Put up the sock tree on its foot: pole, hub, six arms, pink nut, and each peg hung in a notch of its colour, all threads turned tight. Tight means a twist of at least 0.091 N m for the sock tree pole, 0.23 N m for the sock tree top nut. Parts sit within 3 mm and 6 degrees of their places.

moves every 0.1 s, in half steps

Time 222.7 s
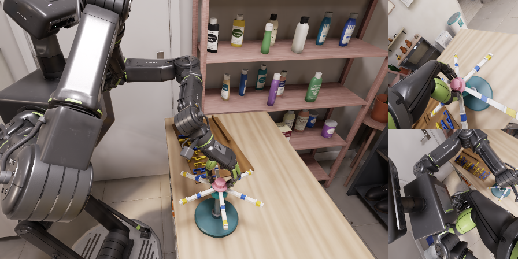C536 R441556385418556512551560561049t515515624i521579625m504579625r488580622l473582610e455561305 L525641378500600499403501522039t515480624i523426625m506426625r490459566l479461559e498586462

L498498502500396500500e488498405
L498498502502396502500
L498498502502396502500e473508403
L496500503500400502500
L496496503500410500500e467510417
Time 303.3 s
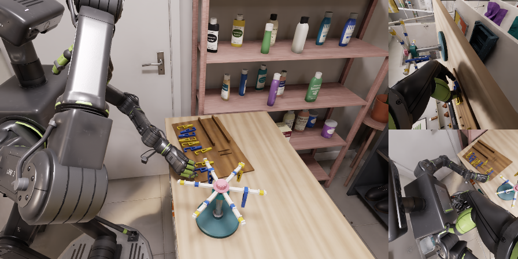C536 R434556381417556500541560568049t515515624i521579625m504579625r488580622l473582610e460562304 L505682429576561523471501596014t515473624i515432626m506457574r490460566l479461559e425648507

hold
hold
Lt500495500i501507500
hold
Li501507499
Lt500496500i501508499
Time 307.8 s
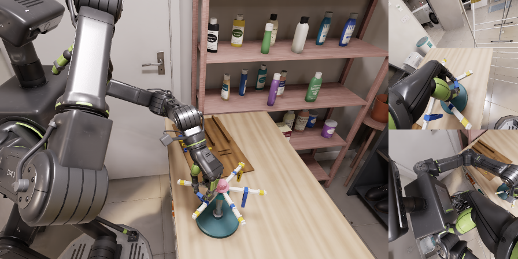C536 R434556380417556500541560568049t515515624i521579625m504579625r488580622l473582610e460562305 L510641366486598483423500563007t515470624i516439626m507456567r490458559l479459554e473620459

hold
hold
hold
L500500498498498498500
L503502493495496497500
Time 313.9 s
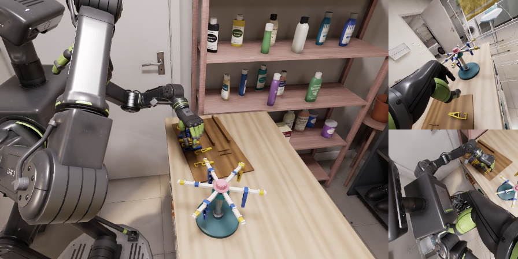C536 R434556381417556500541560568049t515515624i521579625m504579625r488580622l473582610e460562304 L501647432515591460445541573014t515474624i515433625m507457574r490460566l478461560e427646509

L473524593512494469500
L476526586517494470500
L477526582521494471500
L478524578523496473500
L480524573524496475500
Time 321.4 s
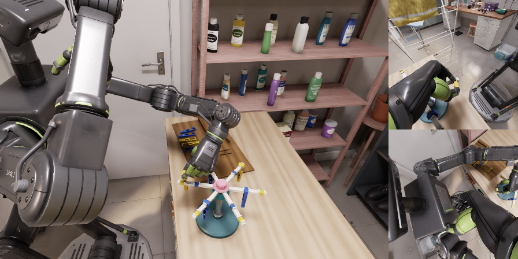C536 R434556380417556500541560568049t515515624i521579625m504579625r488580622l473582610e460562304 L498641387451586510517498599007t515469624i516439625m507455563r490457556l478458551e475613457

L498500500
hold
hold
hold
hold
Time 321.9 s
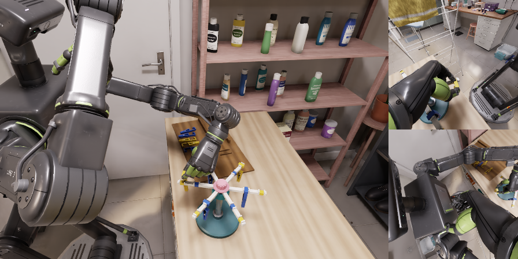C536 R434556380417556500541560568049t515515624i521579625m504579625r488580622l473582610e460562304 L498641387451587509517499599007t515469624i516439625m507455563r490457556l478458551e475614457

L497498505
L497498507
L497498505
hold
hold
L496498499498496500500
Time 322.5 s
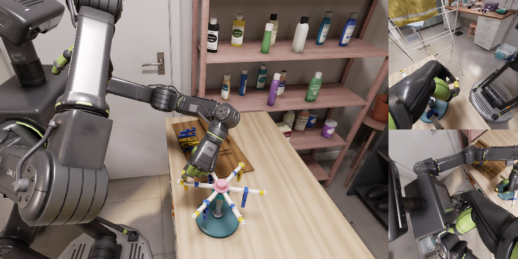C536 R434556380417556500541560568049t515515624i521579625m504579625r488580622l473582610e460562304 L498641387451587509516499599007t515469624i516439625m507455563r490457556l478458551e475614458

L495498493496492501500
L494498489
L493498483
L494500481
L495500483
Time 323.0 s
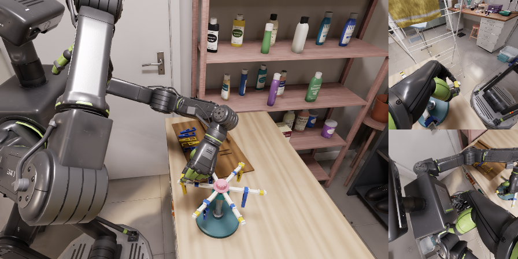C536 R434556380417556500541560568049t515515624i521579625m504579625r488580622l473582610e460562304 L497642383450587506513500599007t515469624i516439625m507455563r490457556l478458551e475615456

L496500491
L498504498
L498510502
L496514503
L496510503
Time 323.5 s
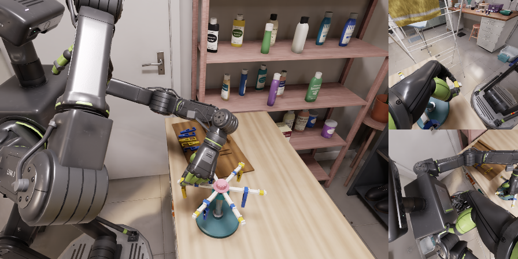C536 R434556380417556500541560568049t515515624i521579625m504579625r488580622l473582610e460562304 L497644381450587506513500599007t515469624i516439625m507455563r490457556l478458551e474616455

hold
hold
hold
Lt501495499i501505499
Lt501500500i500501500
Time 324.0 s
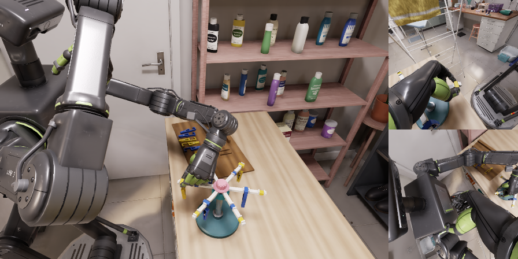C536 R434556380417556500541560568049t515515624i521579625m504579625r488580622l473582610e460562304 L497645381450587506513500599007t515469624i516438625m507455563r490457556l478458551e474616455

Lt500502500i500498500
Lt500503500i500497500
hold
hold
Li500498500m500501505r500502504l501502502
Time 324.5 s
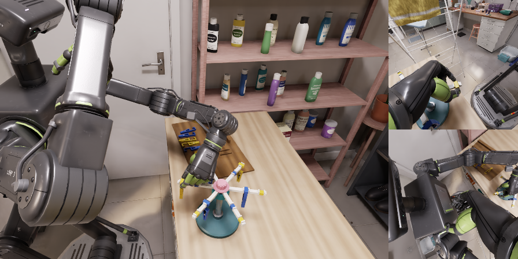C536 R434556380417556500541560568049t515515624i521579625m504579625r488580622l473582610e460562304 L497645381450587506513500599012t515472624i516435625m507455563r490457556l478458551e474616455

Lt499501500i499498500m499501506r500501504l501502505
Lm499500506r500502507l500501504
Lt500501500m499499504l500501503
L498490502m500499503r500501505l500500502
L498476502500498498500m500500502r500500502
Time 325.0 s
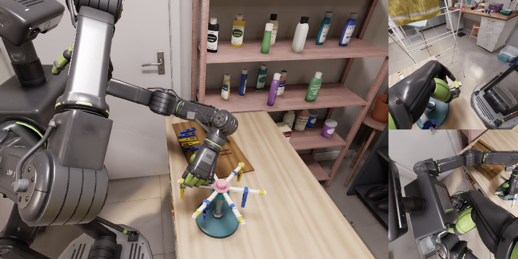C536 R434556380417556500541560568049t515515624i521579625m504579625r488580622l473582610e460562304 L497645381450587506513500599014t515473624i515433625m506455570r490460563l478461556e474616455

L500464518498498488500m500500502r500500502l501500502
L504460544496496470500m500500502
L509474566497494454500m500500502r500500501l501500502
L508500582497492444500
L506524584496490438500e463522623
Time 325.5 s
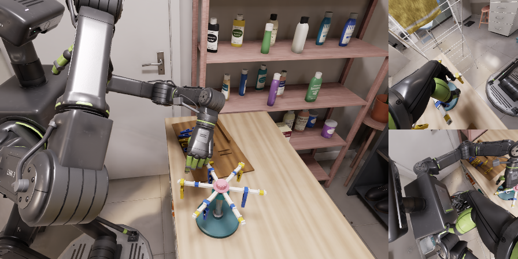C536 R434556380417556500541560568049t515515624i521579625m504579625r488580622l473582610e460562304 L500639394481598502508499600014t515473624i515433625m506456573r490460566l479461559e472616475

L503536579498490435500m500501501l500500501
L500544575500488435500
L500548573500488435500
L500556575502486436500
L501564577504482438500
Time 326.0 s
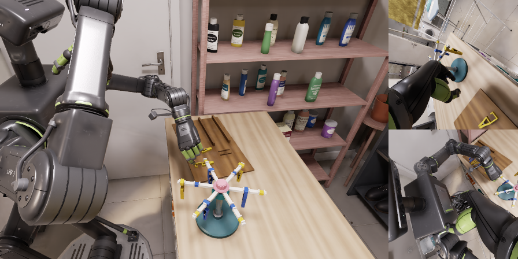C536 R434556381417556500541560568049t515515624i521579625m504579625r488580622l473582610e460562304 L504651415541591502495500600013t515473624i515433625m506457574r490460566l478461560e454625505

L503570579505482442500
L503574577506482448500
L501576569506484456500
L501572559506486466500
L502560540506488476500
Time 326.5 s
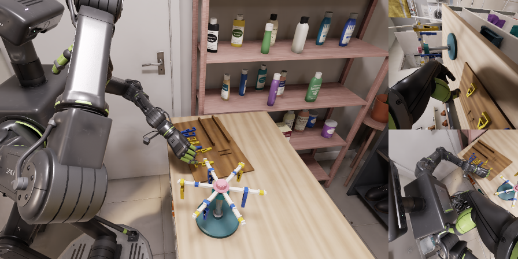C536 R434556381417556500541560568049t515515624i521579625m504579625r488580622l473582610e460562304 L506671436575565515479502598013t515473624i515433625m506457574r490460566l478461560e427636517

L500546520504494487500
L499526506
L500510502
hold
hold
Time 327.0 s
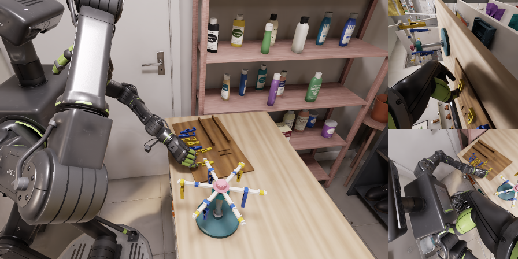C536 R434556381417556500541561568049t515515624i521579625m504579625r488580622l473582610e460562304 L506678439578560518476502597013t515473624i515433625m506457574r490460566l478461560e422640516

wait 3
L500496498
hold
L498498498
hold
hold
L500508498504500499500
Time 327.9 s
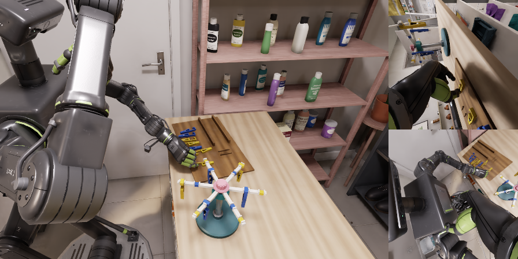C536 R434556381417556500541560568049t515515624i521579625m504579625r488580622l473582610e460562304 L507678438578560518476501597013t515473624i515433625m506457574r490460566l478461560e422640516

L500520498
L498522498
L498518498
L498510500
L498502500
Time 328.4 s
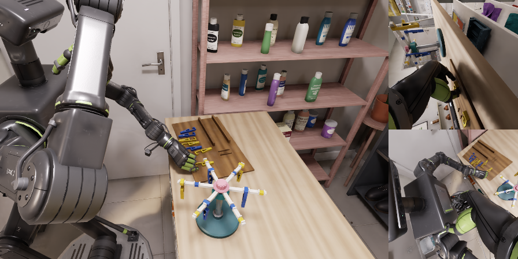C536 R434556381417556500541560568049t515515624i521579625m504579625r488580622l473582610e460562304 L507683438578559519476500597013t515473624i515433625m506457574r490460566l478461560e421643515

hold
Lt500501501
Lt500497501i501505500
Lt500496500
Lt500494500i500506500
L498500500502498500500t500494500i501507500
Li501507500
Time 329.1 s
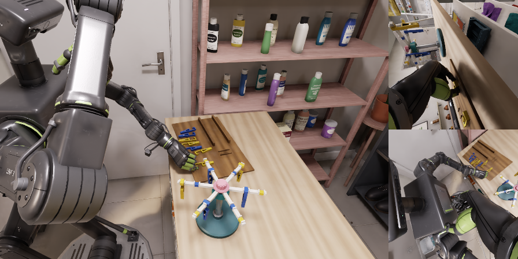C536 R434556381417556500541560568049t515515624i521579625m504579625r488580622l473582610e460562304 L507683438578559519476500597008t515469625i515436626m506457574r490460566l478461560e421643514

L498500500500500500500t500497499i501506498
Lt501493497i502509496m500500498r500500498l501500498
Lt501488496i502512495m500500497r500500497
L498496500t501488496l501500497
L498482500i502512497m500500497r500500497
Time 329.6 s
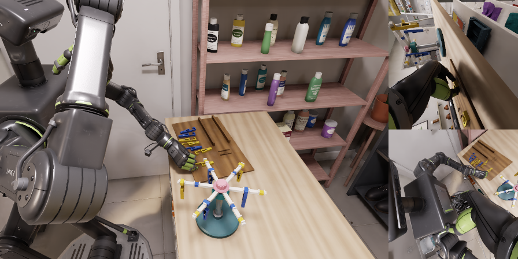C536 R434556381417556500541560568049t515515624i521579625m504579625r488580622l473582610e460562304 L507683438578559519476500597006t515468624i515438625m506457571r490460563l479461557e421643514

L497462496498500502500t501490497i501510497m500500497r500500497l501500498
L491436485494498513500t501494499i501507499m500500497l500500498
L483416477490498524500t501495499i501505499m500500497r500500497l500500498
L477408468487498529500i501506499m500500497r500499498l500499498
L476406460484496532500t501493498i501507498
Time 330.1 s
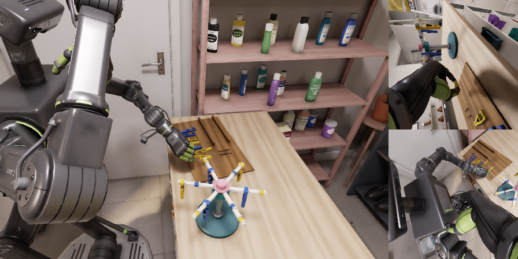C536 R434556381417556500541561568049t515515624i521579625m504579625r488580622l473582610e460562304 L503665434568572516475502597007t515469624i516438626m507456567r490460560l479460554e431635516

L475408454480496532500t501491497i501508497m500499498r500499499l500499499
L476410452480498532500t500493498m500499498r500499498l500499498
L480414451479496530500t500495499i500505499m500499499r500499499l500499499
L482420449477494529500m500500501
L483426446477494531500l501501501
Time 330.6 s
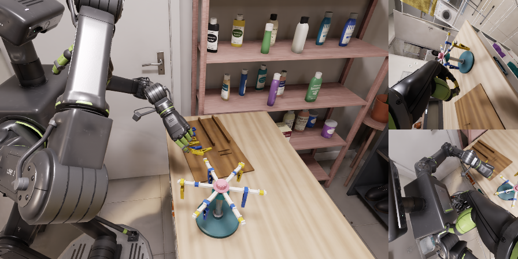C536 R434556381417556500541561568049t515515624i521579625m504579625r488580622l473582610e460562304 L496642420543590502469513594007t515469624i515437626m507455565r490459558l478459552e447630508

L485430444477494531500i501506498r500500501
L489436441479494530500
L490440439479492530500
L492446436481492530500
L495454434483490530500
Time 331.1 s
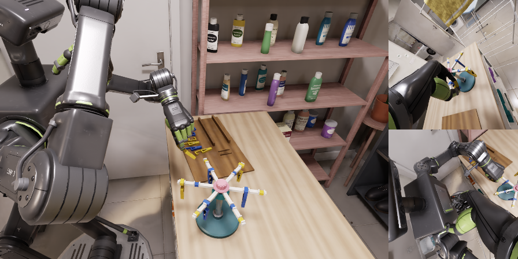C536 R434556381417556500541560568049t515515624i521579625m504579625r488580622l473582610e460562304 L493626403515598486458519589007t515469625i515438625m507456566r490459559l479460553e462625493

L499460431486488531500
L500468429486488531500
L504478426488486531500
L508488425488484531500
L513504422490482531500
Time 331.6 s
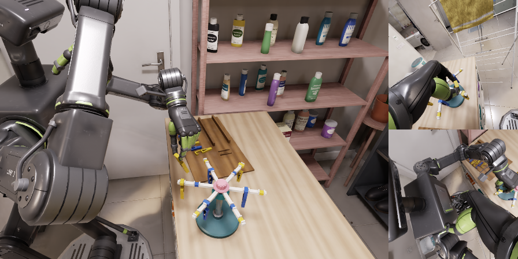C536 R434556380417556500541560568049t515515624i521579625m504579625r488580622l473582610e460562304 L493619382487596474442514580007t515469625i515438625m507456566r490459559l479460553e470622473

L519520421491482528500t501493498
L524542424491480526500
L527562431492478524500t501492498i501507498
L528574446495478517500t501492498i501509498m500500499r499499499l500499499
L527576462496482511500t501491497m500500498r499499498
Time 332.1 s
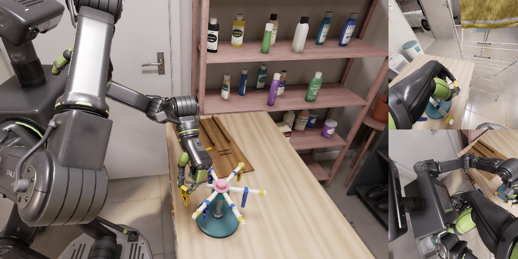C536 R434556380417556500541560568049t515515624i521579625m504579625r488580622l473582610e460562304 L499631361470588464426502567007t515468624i515438625m507456566r490459559l479460553e469628457

L520560480497488505500t501489497i502511497
L513540491498494500500i502512496m500500498r500499498l500499499
L506520497t501491498i502510497
Lt500494498i500506498l500500499
Lt500494499i500505499m500500501r500500501l501501501
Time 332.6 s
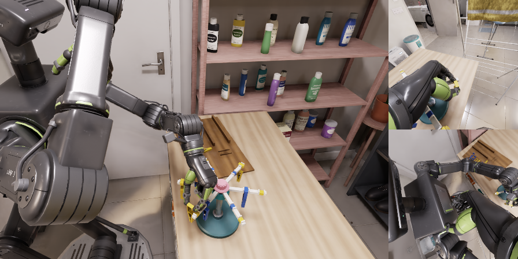C536 R434556380417556500541560568049t515515624i521579625m504579625r488580622l473582610e460562304 L503641357469587461422501563007t515469624i516438625m507455563r490457556l478458552e467632455

Lm500500502r500501502
Lm500500503l501501502
hold
L497498505
hold
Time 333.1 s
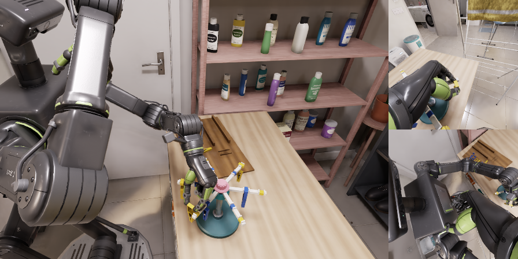C536 R434556380417556500541560568049t515515624i521579625m504579625r488580622l473582610e460562304 L503641357470587461422501563007t515468625i515437626m507456566r490458559l479459553e467632455

hold
L496496503
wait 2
L500498500498500498500
L504498497497502496500
L509498494
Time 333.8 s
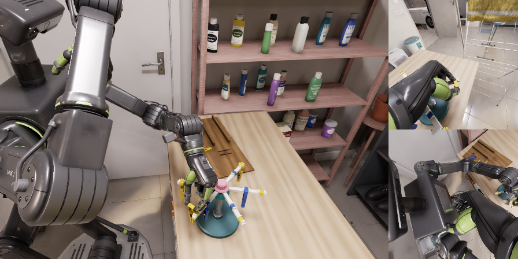C536 R434556380417556500541560568049t515515624i521579625m504579625r488580622l473582610e460562304 L503641357471587460423503563007t515468625i515437626m507456566r490458559l479459553e467633455

L512496489498500498500
L514496489e509486492
L514498489e513478495
L507500495e510482500
L500502500e505490505
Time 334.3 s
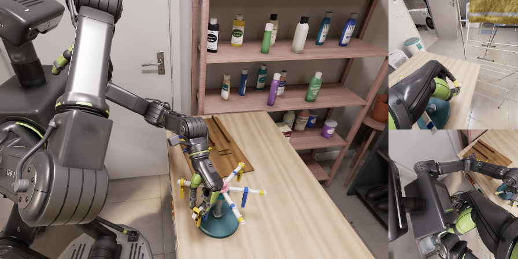C536 R434556380417556500541560568049t515515624i521579625m504579625r488580622l473582610e460562304 L507642354471587459423504563007t515468625i515437626m507456566r490458559l479459553e469629454

L499510504
L499516504
hold
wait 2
L496498503t500498499i500503499
Lt499500500i500501500
